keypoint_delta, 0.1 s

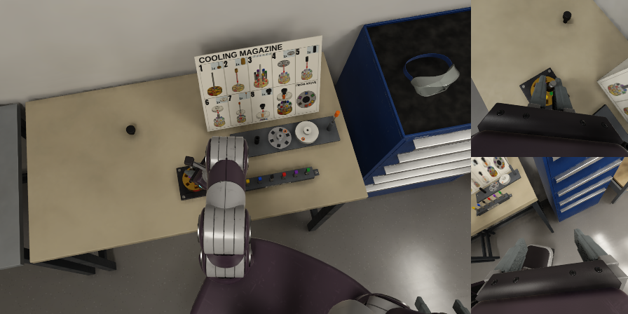R 532 1146 -3, -3 73 68, 99 10 -7, 94. L -140 1274 407, -56 77 32, 51 1 86, 17. Base. Camera 1396, 0 94 33, 100 0 0

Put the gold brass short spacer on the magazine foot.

R500501500 L501538499495499495504500510 B500500500
